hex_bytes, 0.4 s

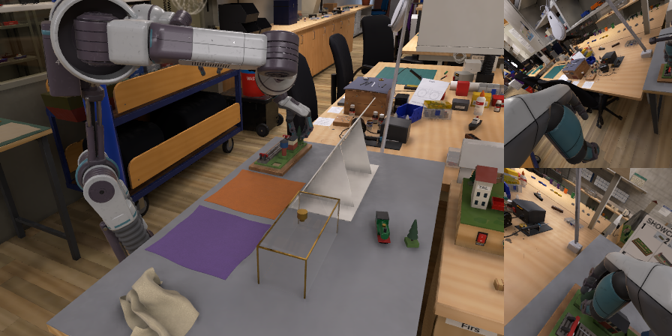R 178 584 1521, 2 100 6, 94 0 -33, 13, tips 21 40 153, 34 72 155, 9 75 155. L -207 378 1847, 0 100 0, -90 0 -44, 35, tips 21 -20 153, 21 -96 155, 9 -54 93. Base. Camera 1506, -1 44 90, 100 3 0

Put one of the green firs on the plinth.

7FF7FF828800800800FFF800800800800800800800800800800800800800800800B47800800800800800800800800800800800800
